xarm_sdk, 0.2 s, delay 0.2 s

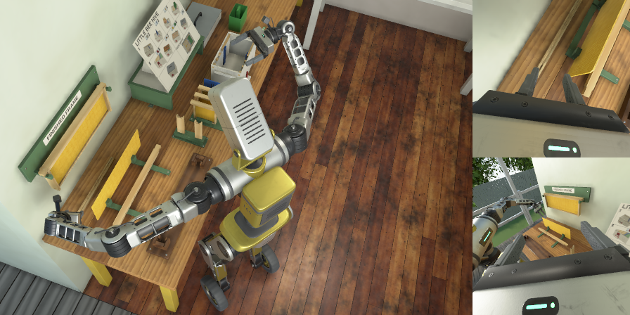R 434 -242 533, 12 97 -22, 99 -12 3, 110. L 394 591 133, 47 -37 -80, -62 -79 0, 48. Base. Camera -531 584 1781, 40 -35 -85, -59 -80 6
right.set_servo_cartesian([434.0, -241.9, 533.2, 171.8, -77.1, 91.3])
right.set_gripper_position(850)
left.set_servo_cartesian([394.0, 590.7, 133.1, 179.8, -36.7, -37.9])
left.set_gripper_position(371)
base.move(0.0, 0.0, 0.0)

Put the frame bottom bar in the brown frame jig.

right.set_servo_cartesian([434.2, -242.0, 533.1, 171.9, -77.1, 91.3])
left.set_servo_cartesian([433.4, 580.5, 56.6, 180.4, -41.7, -34.6])
